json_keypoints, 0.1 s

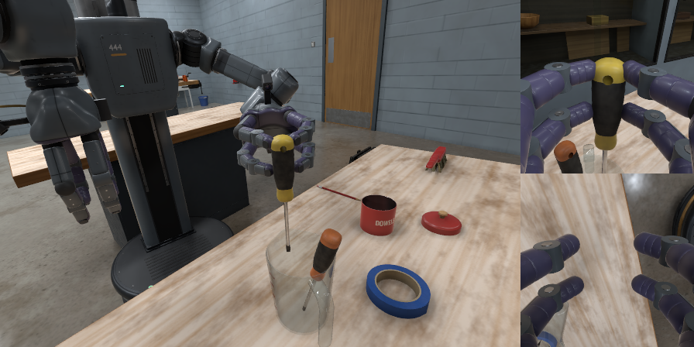R 662 -210 266, 0 0 -100, -100 7 0, 48, tips 22 -33 176, 22 33 176, -22 33 176, -22 -34 176. L 846 36 325, 88 -47 -8, -47 -88 0, 19, tips 22 20 175, 22 -18 174, -22 -22 175, -22 23 175. Camera 1136 -190 454, -78 49 -40, 56 82 -8
{"right": {"points": [661.3, -210.2, 385.8, 695.5, -212.8, 265.9, 628.1, -207.8, 265.7], "thumb": [22.1, -33.4, 176.0], "index": [22.1, 33.4, 175.8], "middle": [-22.1, 33.4, 175.8], "ring": [-22.1, -33.7, 175.7]}, "left": {"points": [740.1, 92.5, 334.7, 836.5, 19.1, 324.9, 854.8, 53.4, 324.8], "thumb": [22.1, 20.2, 174.6], "index": [22.1, -18.0, 174.2], "middle": [-22.1, -22.0, 174.8], "ring": [-22.1, 22.6, 174.5]}}

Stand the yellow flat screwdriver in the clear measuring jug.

{"right": {"points": [661.5, -210.0, 385.8, 695.5, -212.5, 265.9, 628.5, -207.5, 265.7], "index": [22.1, 33.3, 176.4], "middle": [-22.1, 33.3, 176.4], "ring": [-22.1, -33.4, 176.4]}, "left": {"points": [740.0, 93.8, 287.6, 839.9, 27.0, 278.7, 851.2, 48.2, 278.7], "thumb": [22.1, 4.3, 168.1], "index": [22.1, 3.8, 164.5], "middle": [-22.1, 2.0, 165.1], "ring": [-22.1, -3.3, 163.6]}}
